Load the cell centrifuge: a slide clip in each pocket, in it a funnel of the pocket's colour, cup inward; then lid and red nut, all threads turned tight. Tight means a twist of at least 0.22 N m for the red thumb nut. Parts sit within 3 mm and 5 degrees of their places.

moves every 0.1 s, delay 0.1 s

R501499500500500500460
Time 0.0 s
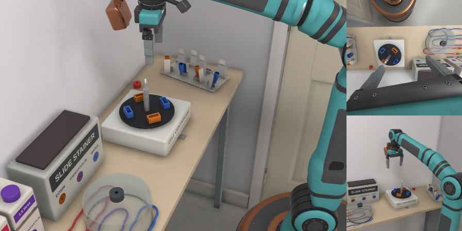C537 R487644509500600500484500401110

R502500503500500500460
R504503508500501500460
R508507518500502500460
R512513529500504500460
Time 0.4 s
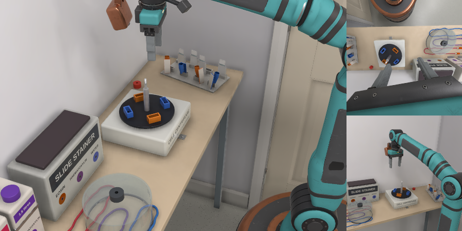C537 R488645511500600500483500401059

R515518541500506500473
R518522549500507500500
R520524554500507500500
R521525556501507500500
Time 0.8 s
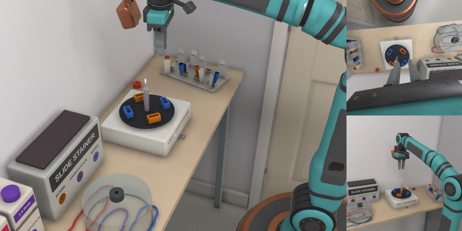C537 R492652525500600499476500403022

R521525556501507500500
R520525556501507500500
R520525556501507500500
R520525556501507500500
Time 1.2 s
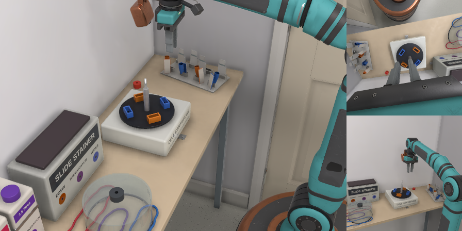C537 R500662547500600499467499406022

R521525556501507500500
R521525556501507500500
R521525556501507500500
R520525556501508500500
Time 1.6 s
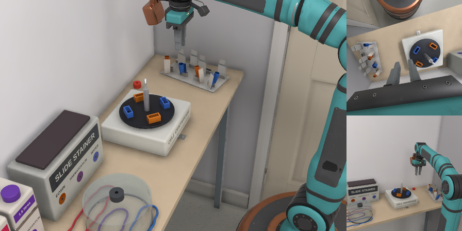C537 R506670565500600499460499408022

R520525556501507500500
R520525556501507500500
R521525556501507500500
R520525556501507500500
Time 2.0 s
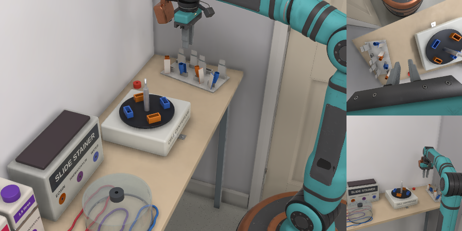C537 R512679585500600500452499412022

R520525556501507500500
R520525555501507499500
R520525555500508499500
R520525555500508500500
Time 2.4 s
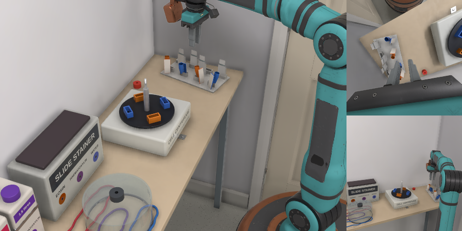C537 R520690607500600500443500418022

R520526555501507500500
R520527554501507500500
R517531546501506500500
R512536534
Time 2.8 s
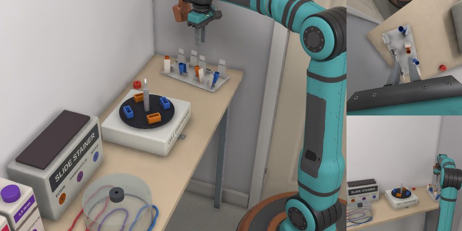C537 R525699624500600499437499422022

R508534520501502500500
R504526509
R502516503501501499500
R501507499
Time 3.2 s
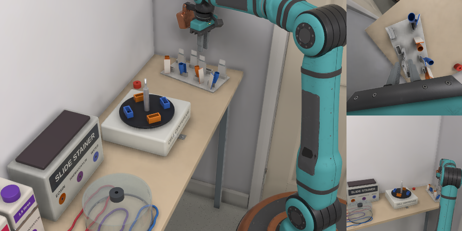C537 R528711632500600500435500424022

hold
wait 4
R501498499
R501497498
hold
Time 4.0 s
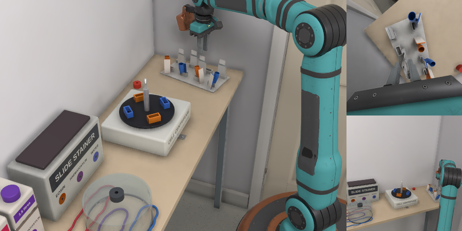C537 R528711632500600500434500425022

hold
R501498499
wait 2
R500503498500499501500
R500508498500498500500
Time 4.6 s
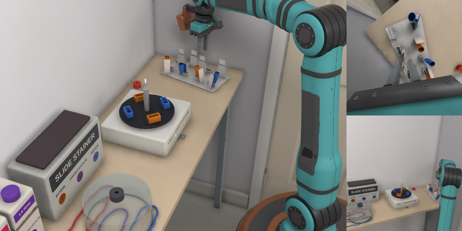C537 R528711632500600500434500425022

R500515497500497500500
R500520498
R500520498
R500516499
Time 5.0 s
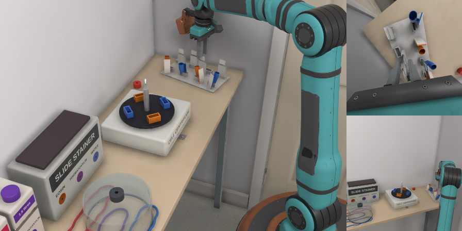C537 R528717631500600500436500423022

hold
R501503498
hold
hold
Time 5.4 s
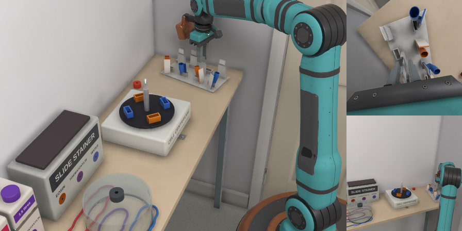C537 R527720631500600500437500423022

hold
hold
R500498499501499500478
hold
hold
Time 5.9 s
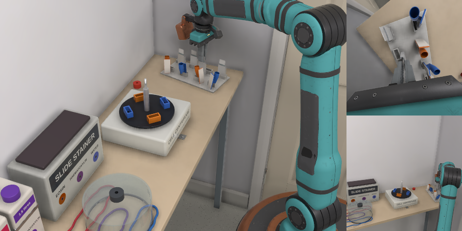C537 R527720631500600500437501422001

hold
R501497499
R501492499
R501485498
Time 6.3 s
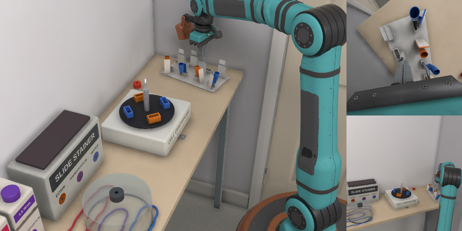C537 R527720631500600501437501422000

R500471498
R499459495
R492451487500502500500
R485451476500504500500
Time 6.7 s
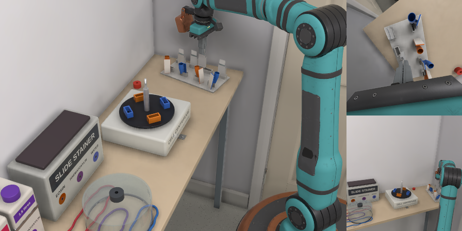C537 R527708630500600501437501423000

R475460464500505500500
R469469455500506500500
R465477449499507501500
R464480448499508501500
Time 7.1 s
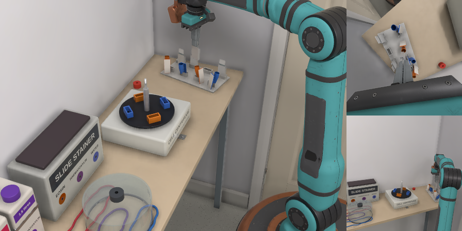C537 R518697618501600501432501426000

R464481448500508501500
R464481448500508500500
R464481447500508500500
R464481447499508500500
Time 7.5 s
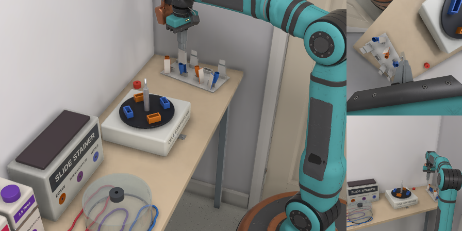C537 R504690597500600501424501434000

R464481447499508501500
R464482448499507501500
R464481448500507501500
R464481448500508500500
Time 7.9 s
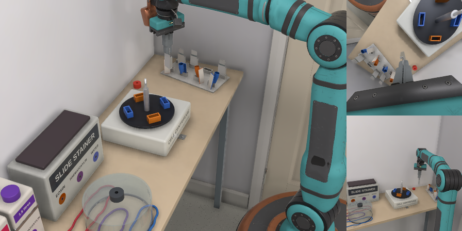C537 R491683579500600501419500442000

R464481448500508500500
R464482448499508500500
R464481447499507501500
R464482447499508501500
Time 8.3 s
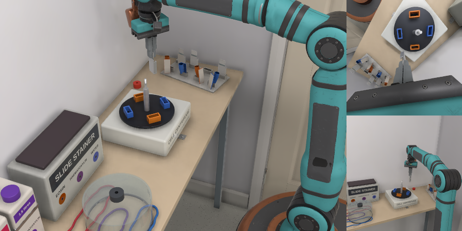C537 R480678563500600501414501449000

R464487448500508501500
R464497450500508500500
R469513457499506500500
R476530465499505500500
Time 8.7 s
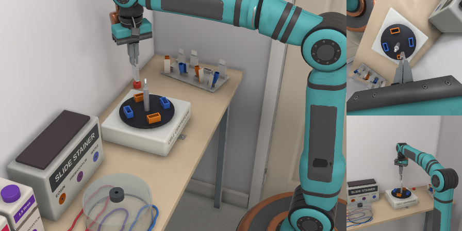C537 R467675545500600501410501457000

R486542478
R493546488
R498537495
R500526499
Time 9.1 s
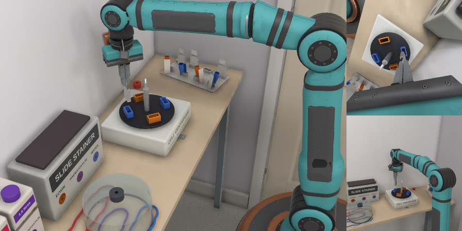C537 R462691537500600500408500460000

R501512500
R501504500
hold
hold
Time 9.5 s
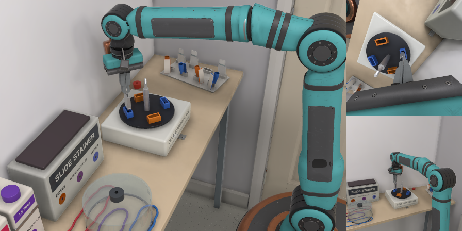C537 R462694537500600500408500460000

R501503500
R501508500
R501514500
R500516500
R500515500
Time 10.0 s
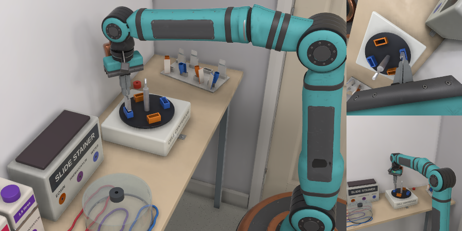C537 R462698537500600500408500460000

R501513500
hold
hold
R501501499
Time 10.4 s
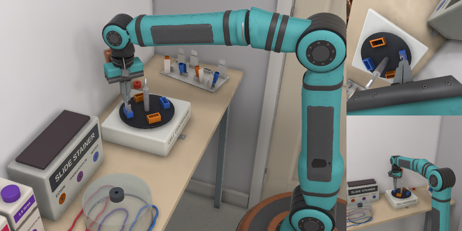C537 R462702537500600500408500460000

hold
hold
R501501500500500500515
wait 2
R501499499
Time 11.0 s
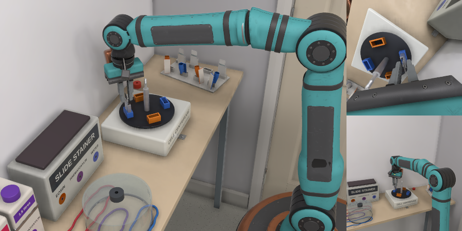C537 R462702538500600500408500460015

hold
hold
R501493500
R501485500
R501470500
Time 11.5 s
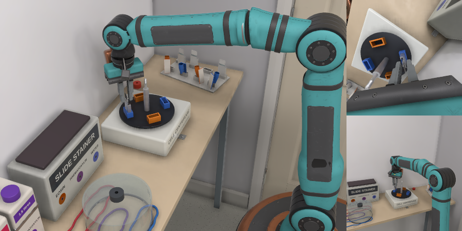C537 R462701538500600500408500460015

R502458501
R508450506500499500500
R515450513500498500500
R526461524500496500500
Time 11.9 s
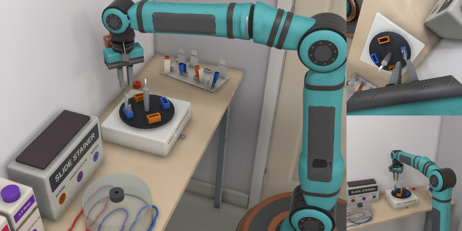C537 R463688539500600500409500460015

R535475533500494500507
R543492540500492500500
R546503543500491500500
R546511544500491500500
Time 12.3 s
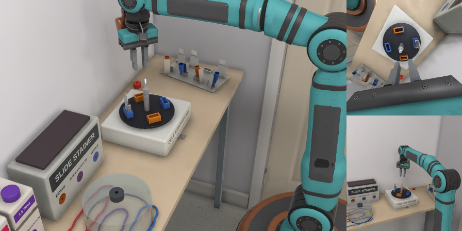C537 R477680553500600500413499452022

R546513544501492500500
R546513544501492499500
R546513544501492499500
R546513544501491500500
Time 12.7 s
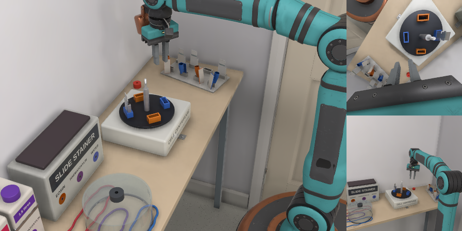C537 R493685569500600500418500443022

R547514543501491500500
R547513543501491500500
R546513544500492499500
R546513544500492500500
